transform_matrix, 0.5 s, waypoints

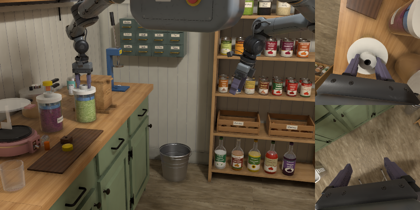R 466 -29 243, -2 29 -96, 100 0 -2, 94. L 324 742 191, 0 0 -100, -43 90 0, 46. Base. Camera -988 -455 657, 82 47 -31, 50 -87 -1
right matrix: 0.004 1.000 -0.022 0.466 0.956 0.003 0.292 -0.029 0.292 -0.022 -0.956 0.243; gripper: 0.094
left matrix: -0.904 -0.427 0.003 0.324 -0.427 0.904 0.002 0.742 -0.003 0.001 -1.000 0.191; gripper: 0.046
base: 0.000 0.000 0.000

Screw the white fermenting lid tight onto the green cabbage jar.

right matrix: 0.004 1.000 -0.023 0.466 0.956 0.003 0.292 -0.030 0.292 -0.023 -0.956 0.243
left matrix: -0.847 0.531 0.003 0.324 0.531 0.847 -0.003 0.741 -0.004 -0.001 -1.000 0.187; gripper: 0.036
